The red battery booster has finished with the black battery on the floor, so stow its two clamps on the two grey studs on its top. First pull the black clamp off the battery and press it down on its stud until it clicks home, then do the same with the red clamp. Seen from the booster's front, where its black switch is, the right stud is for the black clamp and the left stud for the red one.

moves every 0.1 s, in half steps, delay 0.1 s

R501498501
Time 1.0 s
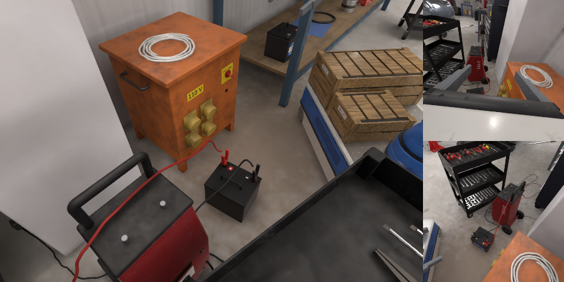C549 R557576467426535443439498579128

R500510494
R499530484501498499497
R497556470503498497500
R495580456503496494487
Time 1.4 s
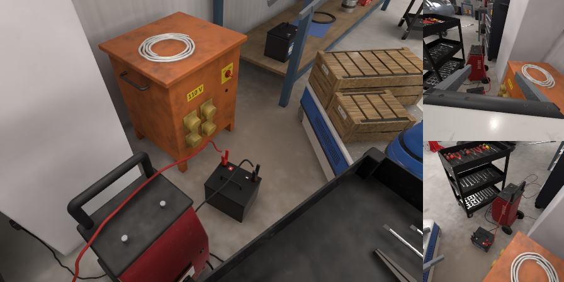C549 R556580465426536443438498578128

R495594447505494493500
R495600447506494492483
R495600447506494492500
R496600445508492490490
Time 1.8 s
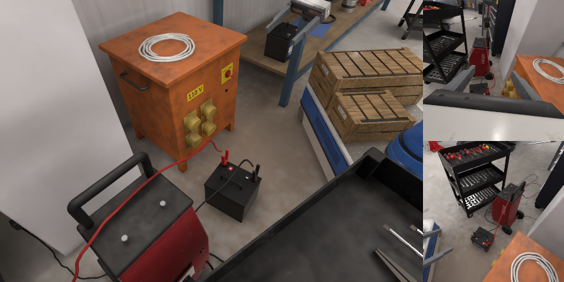C549 R555597455430540442436498576105

R496600445508492490500
R496598445509492489490
R495600447509492489500
R495600447509492489490
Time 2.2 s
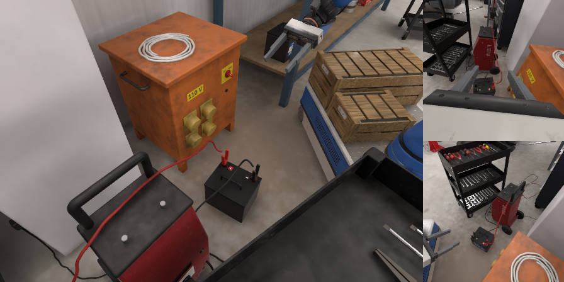C549 R554620443436549440431499573085

R493600447509492489500
R493600447510492491489
R493598447512490489500
R493600447512490489489
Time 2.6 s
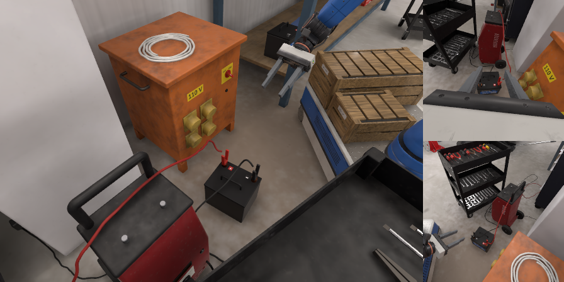C549 R552641432443557440427499568064

R493600447512492489500
R491600449512492489492
R491598449512492489500
R491600449512492489500
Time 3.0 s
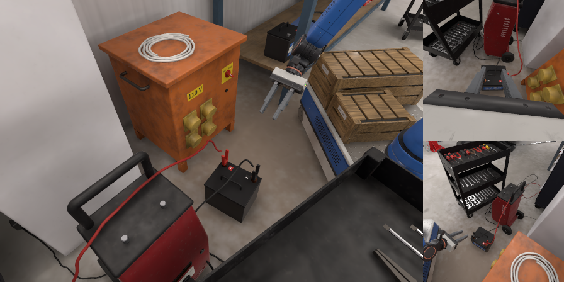C549 R550662421452566442423499563045

R491600449510492491500
R492600450512492492500
R492598453512492492500
R495594456513494491500
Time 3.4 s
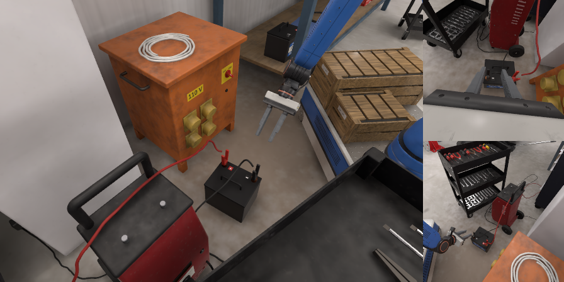C549 R548683411460573445419500559045

R496582463510494493500
R497566473509496495500
R498546483
R499528490
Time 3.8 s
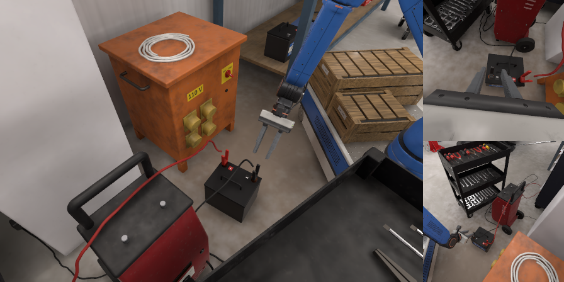C549 R547699404465578448417500556045

R500512497500500500500
R499502499
hold
R500496500
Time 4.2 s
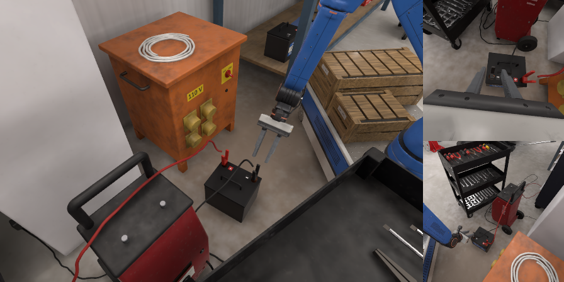C549 R547702403466579449417500555045

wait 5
R501494501
hold
hold
hold
R503518503
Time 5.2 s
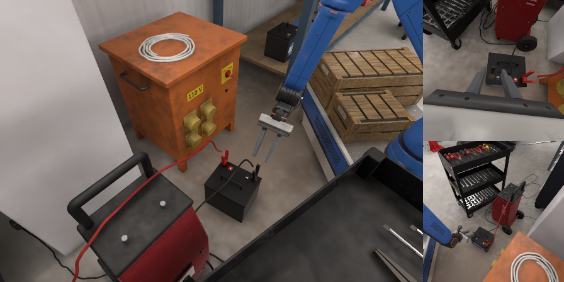C549 R547702403466579449417500556045

R503542506500498500500
R503570506
R500582503500496500500
R492584488
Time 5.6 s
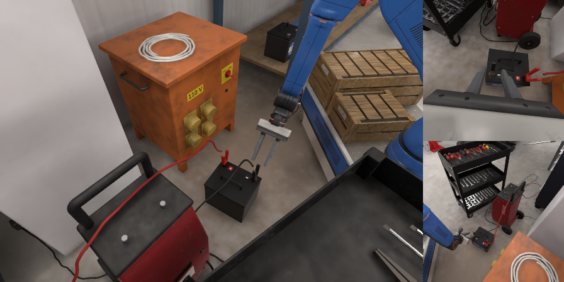C549 R548712404466579448416500555045

R481574474
R479558465
R480544469
R485530478
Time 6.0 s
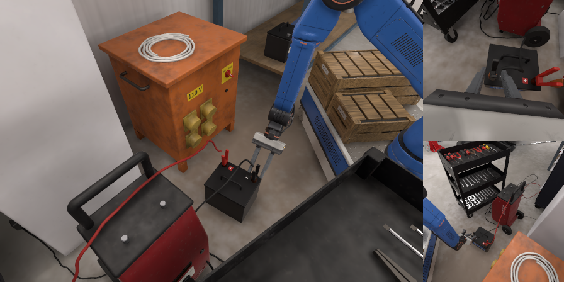C549 R544726399467579448415500553045

R491520484
R496510493
hold
hold
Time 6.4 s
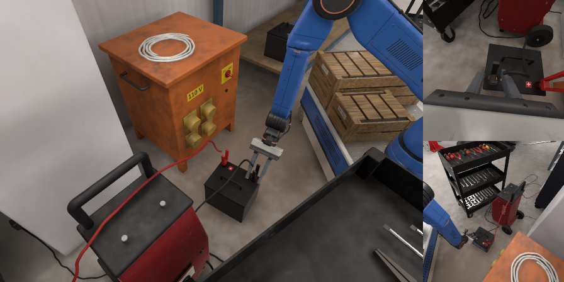C549 R543731396467579448416500554045

R500496500500500500460
R500496500500500500460
R500496500500500500460
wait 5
R500496500499500501460
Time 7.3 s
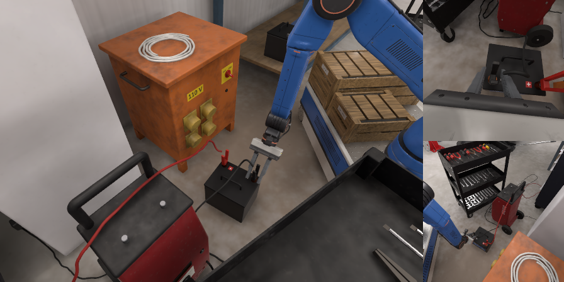C549 R543731396467579448416500554027

R500496500499500501482
R500494500
R500488500500500500500
R500478500
R500462500
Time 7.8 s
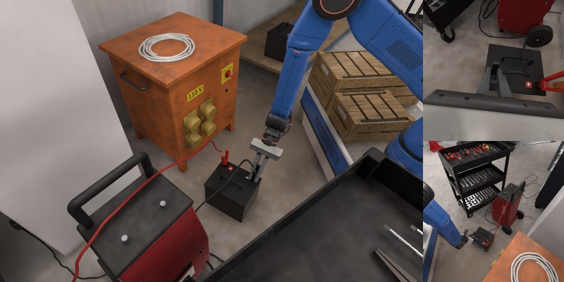C549 R543731396467579448416500554017

R500450500
R501448501
R501456501
R501470501
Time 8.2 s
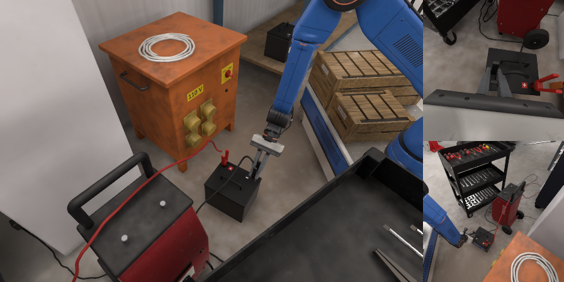C549 R542723396467579448416500554017

hold
hold
hold
R489478491
